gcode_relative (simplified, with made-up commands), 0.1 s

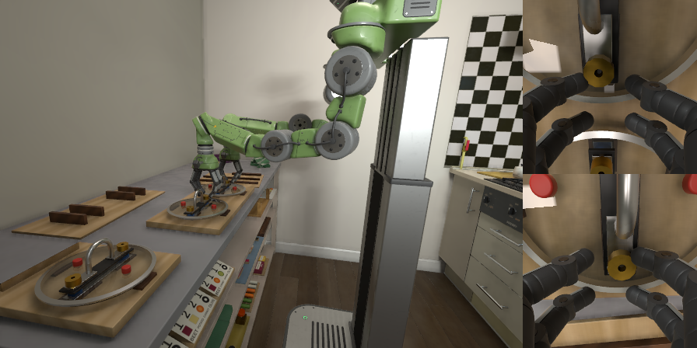R 536 -171 64, 1 0 -100, 100 1 1, 28, tips 19 -20 146, 18 25 147, -18 22 147, -18 -21 146. L 551 51 64, 0 0 -100, 100 -1 0, 28, tips 19 19 146, 18 -25 147, -18 -22 146, -18 22 146. Base. Camera 162 905 344, 20 -96 -22, -98 -21 3

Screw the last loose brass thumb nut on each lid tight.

T1 G91 G1 X-0.6 Y-6.1 Z-0.1 A0.0 B0.0 C0.0 S27.6
T2 G91 G1 X0.9 Y6.3 Z-0.6 A0.0 B0.0 C0.0 S27.0
